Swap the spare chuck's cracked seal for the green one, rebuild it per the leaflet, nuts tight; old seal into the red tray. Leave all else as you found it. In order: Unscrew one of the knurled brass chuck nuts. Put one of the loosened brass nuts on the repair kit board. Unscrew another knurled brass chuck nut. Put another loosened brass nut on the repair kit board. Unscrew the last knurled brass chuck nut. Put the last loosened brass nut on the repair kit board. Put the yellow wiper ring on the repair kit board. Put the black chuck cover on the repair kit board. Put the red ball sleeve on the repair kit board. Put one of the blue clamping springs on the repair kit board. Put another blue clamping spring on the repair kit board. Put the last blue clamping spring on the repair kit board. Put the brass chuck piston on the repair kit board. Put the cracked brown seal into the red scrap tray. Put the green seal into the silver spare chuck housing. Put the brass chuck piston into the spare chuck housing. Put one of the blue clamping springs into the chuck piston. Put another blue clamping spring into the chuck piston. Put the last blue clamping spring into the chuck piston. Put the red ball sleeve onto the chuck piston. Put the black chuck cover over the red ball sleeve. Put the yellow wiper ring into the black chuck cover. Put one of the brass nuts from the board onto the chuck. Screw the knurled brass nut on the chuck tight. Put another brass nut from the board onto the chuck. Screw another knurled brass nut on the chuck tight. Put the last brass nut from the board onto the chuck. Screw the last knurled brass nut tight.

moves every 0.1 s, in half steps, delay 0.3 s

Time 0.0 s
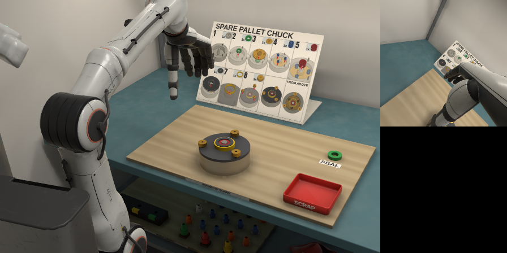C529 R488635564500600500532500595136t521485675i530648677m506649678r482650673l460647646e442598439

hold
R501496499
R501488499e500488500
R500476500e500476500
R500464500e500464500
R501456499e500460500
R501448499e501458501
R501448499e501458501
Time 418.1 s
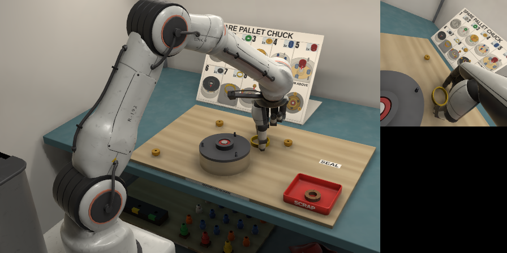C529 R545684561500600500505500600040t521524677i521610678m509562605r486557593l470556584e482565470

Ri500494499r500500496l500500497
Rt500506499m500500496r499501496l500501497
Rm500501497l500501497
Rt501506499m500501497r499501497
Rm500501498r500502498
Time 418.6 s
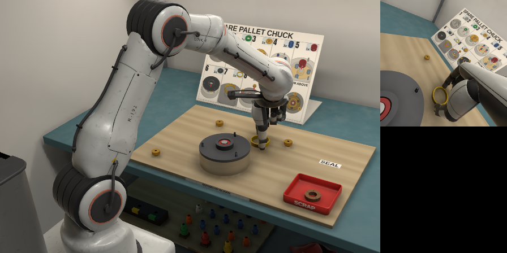C529 R545684561500600500505500600033t521529677i522605678m509561597r486557587l470557578e482565470

hold
hold
R501488498
R501476498
R499454497
R496438495
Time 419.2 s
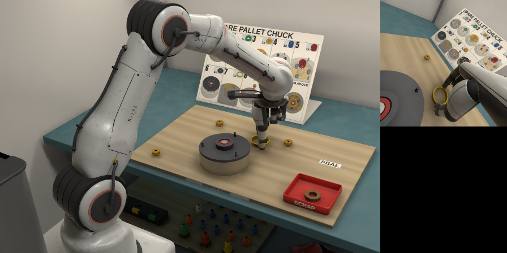C529 R545684561500600500505500600033t521529676i521605678m509563593r486560583l469558575e482565470

R484424487
R468424475
R446440457
R429464442
R429486442
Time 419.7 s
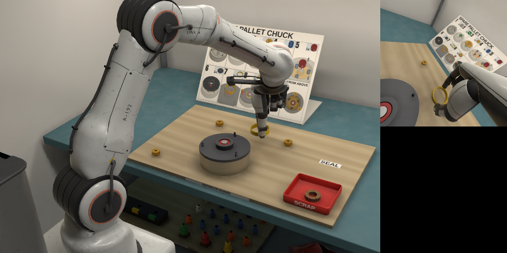C529 R544671560500600500505500600033t522529676i521605678m509563593r486560583l469558575e477561466

R437496449
R446502457
R451504461
R454506463t499505499
R458510465
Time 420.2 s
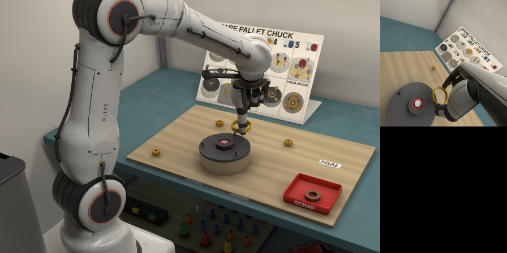C529 R528662547501600501505499600033t522529676i521605678m509563593r486560583l469558575e461552452

R471514475
R484516487
R494510494
R497504496
hold
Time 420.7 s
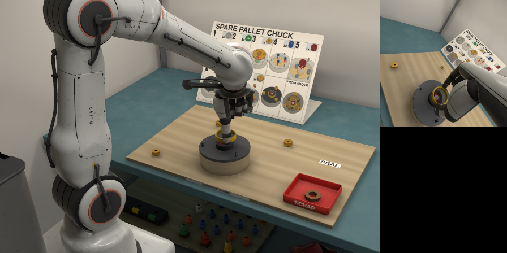C529 R516664538501600501505499600033t521529676i521605678m509563593r486560583l469558575e452550445

hold
hold
R503502499
R504506500
R503508499
R501508498
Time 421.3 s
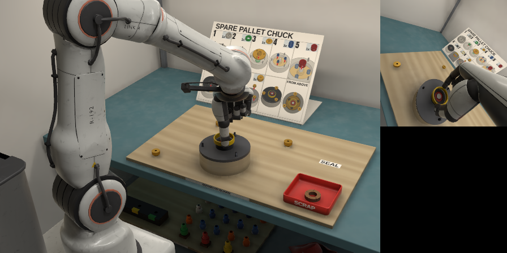C529 R516665537500600500505500600033t521529676i521605678m509563593r486560583l469558575e452550445

R499510497
R498512499
R498512499
R498512499
R499496497t501504500
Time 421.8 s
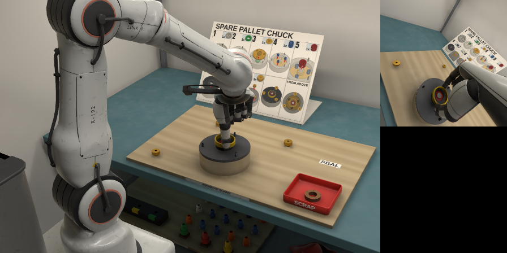C529 R516668537500600500505500600033t521529676i521604678m509563593r486560583l469558575e453550446

hold
hold
Rt501503500i500495500
hold
Rt501503500
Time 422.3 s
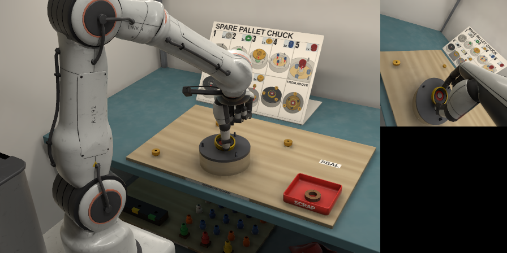C529 R516668537500600500505500600029t521532676i521603678m509563593r486560583l469558575e453550446

R499502497i501495499
R500506500
R500510500t501502500i501496500m500500501r500500501
R500498500t501503499i500495499l501499501
R499498497
Rt501505499i500494499
Rr500500499l500500499
Rm500500499
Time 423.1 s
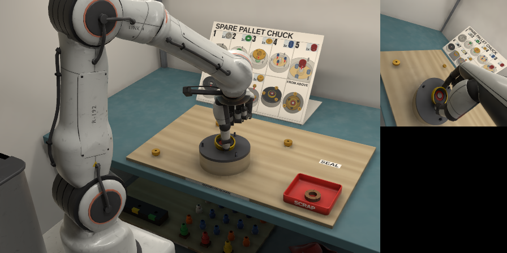C529 R516668538500600500505500600029t521532676i522602678m509563593r486560583l469558575e454550446

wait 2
R498504499
R500506500
R500510500t501501500i501496499m500500501
R499514497i501497500r500500501l501500501
R499498497m500500502
Ri500496500
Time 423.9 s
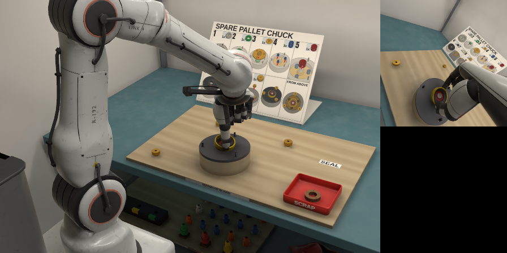C529 R516668538500600500505500600026t521534676i521601678m509563593r486559583l469558575e454550446

hold
Rt500502500i500495499
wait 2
Rt500501501i500497500r499500501l500500501
R500504500t500500501i500498500m500499502r499499502l500499502
R500508500m500499503r500499503l501499502
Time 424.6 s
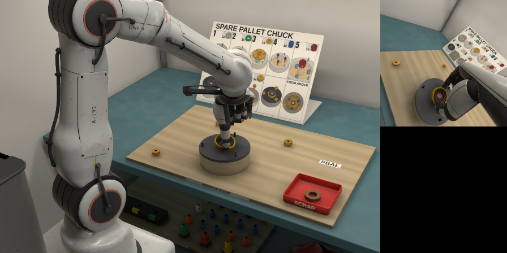C529 R516668538500600500505500600026t521535676i521601678m509563595r486559584l470558576e454550446

R500512500t501500500m500500504r500499503l501499502
R500498500t501500500i500499500m500500503r500500503l501500502
Rm500500503l500500502
Rr500500502l500500502
R499500497t500501500i500497500
hold
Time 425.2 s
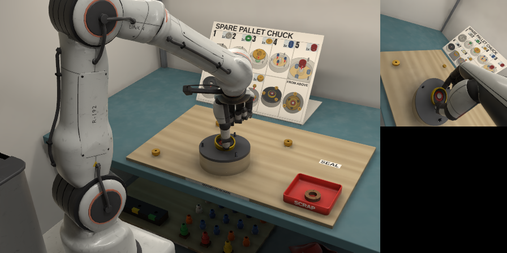C529 R516668538500600499505501600026t521534676i521601678m509562599r486558588l470556579e454550447

Rm500500501
R500502500
R500506500i500498499r500499501l501500501
R500508500m500500501
R499512497
R499516497
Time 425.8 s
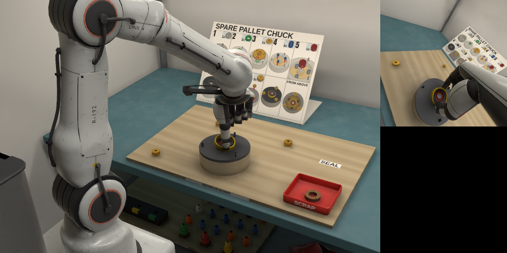C529 R516668538500600500505500600026t521534676i521601678m509561601r486558590l469556581e454550447

R500498500
hold
hold
Rm500500501r500500501
hold
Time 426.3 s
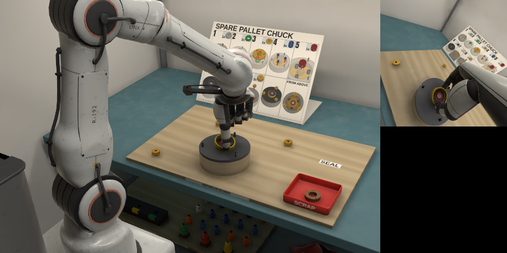C529 R517668538500600499505501600026t521534676i521601678m509561602r486557590l470556582e454550447

hold
R499500497t501500500i500499500
R499498497t501496500i500503500m499501502r500500501l500499501
Rt500491500i500507500m499501503r500500502l500499502
Rt500489500i500508500r500500502
Rt500491500r500500502l500500502
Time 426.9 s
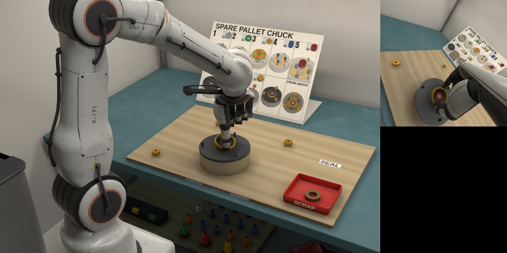C529 R516668538500600500505500600026t521534676i521601678m509561602r486557591l470556582e454550447

Rt501496500i500503500
R500492500
R500488500
R498482499t500501500
R499478497
